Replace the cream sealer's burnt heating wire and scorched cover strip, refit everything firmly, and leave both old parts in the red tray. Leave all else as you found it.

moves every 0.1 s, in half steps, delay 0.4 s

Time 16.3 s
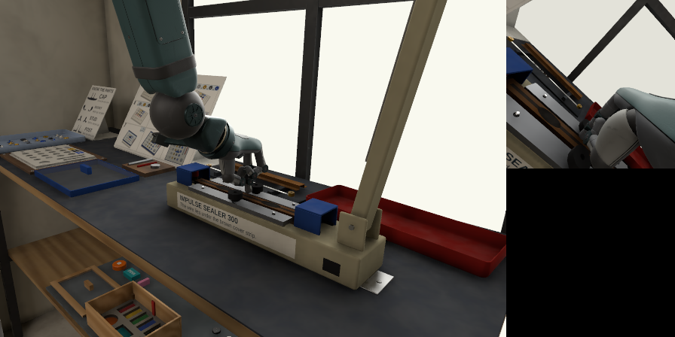C517 R499560413522595524562468571000t521544580i518544623m506544574e451438352

R500500519500498500500i499505502
R482498516500496500500i500502501
R471500514500494500500
R462500510500494500500i500498499
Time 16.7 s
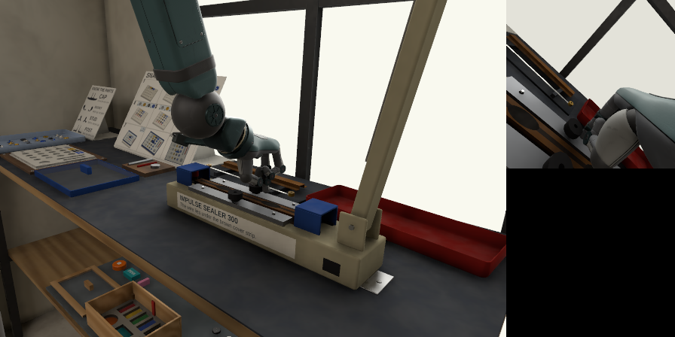C517 R508560414522595523565468569000t521544580i518546624m506544574e454440351

R454500503500494500500i500496499
R455500493500494500500i501494498
R464500485i502490497
R483500480i502487497
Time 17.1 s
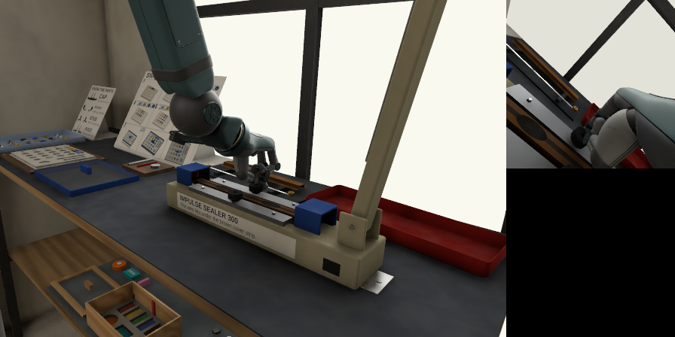C517 R505560417522595524562468571000t521545581i516554626m506544574e453440353

R504500481500502500500i501490497
R521500484500506500500i501491497
R532500484500508500500
R541502490500508500500
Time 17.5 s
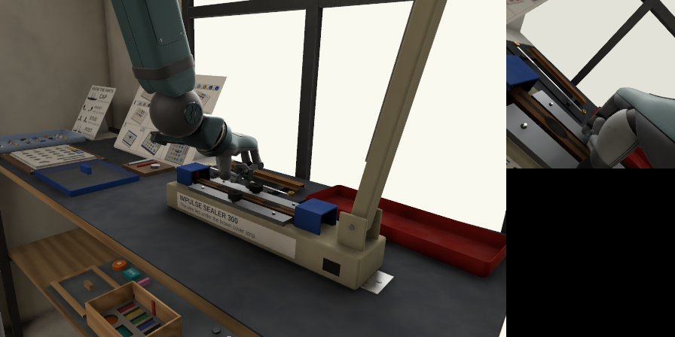C517 R497560416521595525560467573000t521545580i517552626m506544574e450439353

R543500496500506500500
R538500504500504500500i499505503
R533500510500504500500i498507504
R515500516500500500500i498509504
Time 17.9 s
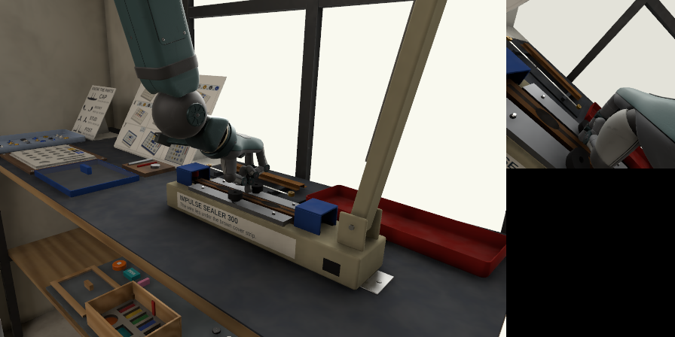C517 R501560413522595524563467571000t521544580i519539621m506544574e451438352

R498502516500498500500i498508503
R483500514500496500500i499504501
R470500512500494500500i500502501
R460500509500492500500i500499500
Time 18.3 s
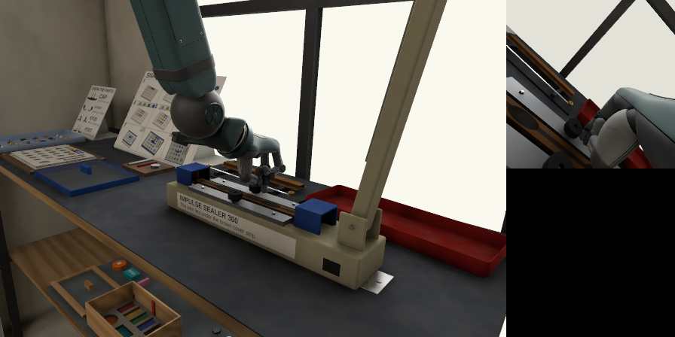C517 R508560414522595524565468569000t521544580i518543623m506544574e454440351

R452502503500492500500
R455502493i501494498
R467500486i502489497
R485500481i502487497
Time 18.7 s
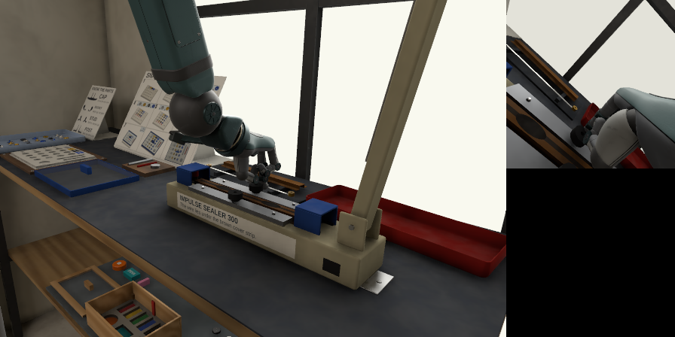C517 R505560417522595524562467571000t521545580i516555627m506544574e453440352

R503500482500502500500i501489497
R521500484500504500500i501492497
R534500486498506501500i501494498
R541500490500508500500i500497499
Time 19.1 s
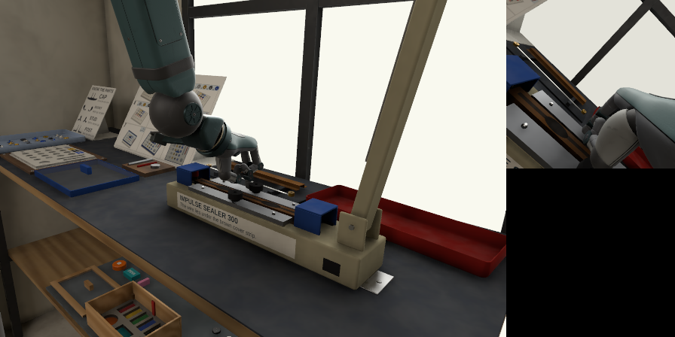C517 R497560416521595525560467573000t521545580i517554626m506544574e450439353

R544500495500508500500i499503502
R541500505i499503501
R534498512t500501500i499505502
R515500516i499503501
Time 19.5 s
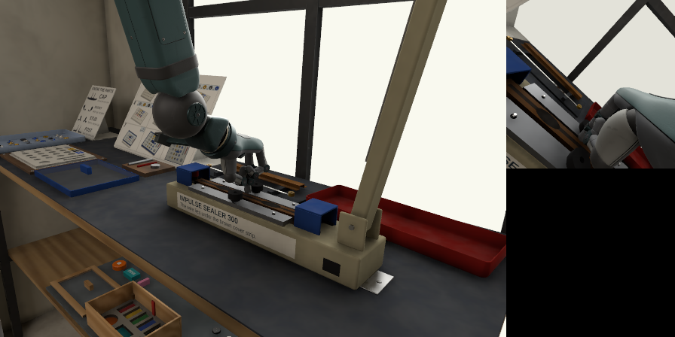C517 R501560413521595524563468571000t521544580i519539621m506544574e451438352

R497500514500498500500i499503501
R480500513500496500500i499503501
R468500513500494500500i499503501
R456502509500492500500i499503501
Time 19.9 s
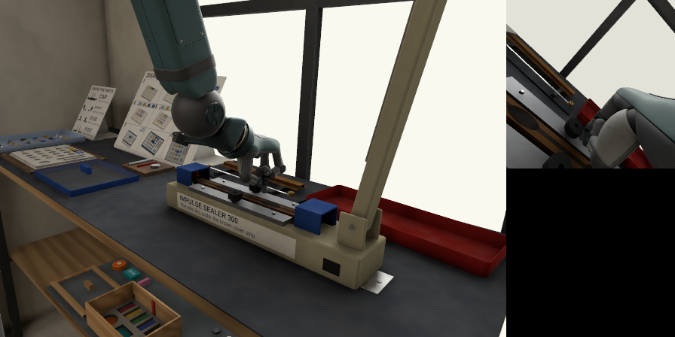C517 R508560414522595523565468569000t521543581i518542622m506544574e454440351

R449502502500492500500
R455502493i501492498
R467500486i502486497
R485500481i502485496
